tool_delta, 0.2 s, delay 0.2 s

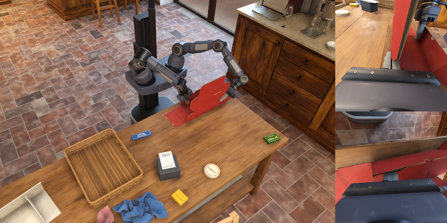R 146 1334 1430, 28 94 20, 77 -34 55, 0. L 382 1297 1420, -76 38 -53, -58 -4 81, 3. Base. Camera 2112, 0 71 71, 100 0 0

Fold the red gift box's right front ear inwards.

R475494457 L500500500501500501497 B500500500
